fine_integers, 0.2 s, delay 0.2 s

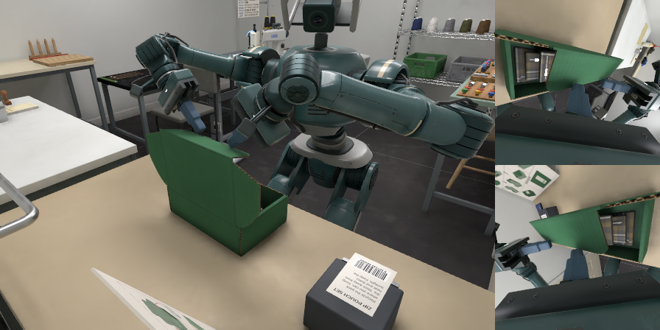R 475 -51 235, 1 71 -71, -2 -71 -71, 0. L 484 68 235, -2 -71 -70, -1 -70 71, 0. Base. Camera 930 487 501, -67 -58 -47, -65 76 -1
47530,-5113,23479,-23578,266,-48,0,48387,6803,23537,23513,-188,-137,0,0,0,0

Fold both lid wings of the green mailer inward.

47317,-5088,27736,-23575,265,-60,2,48211,6842,27783,23532,-169,-124,28,4,2,1
